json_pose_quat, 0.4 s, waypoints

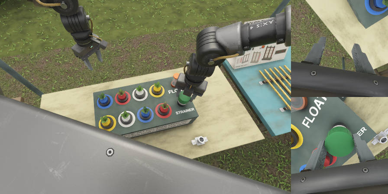R 464 -54 171, 0 0 -100, -11 -99 0, 53. L 470 381 236, 0 0 -100, -96 29 0, 53. Base. Camera 113 21 726, 46 15 -87, 31 -95 0
{"right": {"position": [0.464, -0.054, 0.171], "rotation": [0.000, 0.998, -0.055, 0.000], "gripper": 0.053}, "left": {"position": [0.470, 0.381, 0.236], "rotation": [0.002, 0.594, -0.804, 0.001], "gripper": 0.053}, "base": [0.000, 0.000, 0.000]}

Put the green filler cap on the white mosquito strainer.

{"right": {"position": [0.464, -0.056, 0.171], "rotation": [0.000, 0.998, -0.056, 0.000], "gripper": 0.051}}
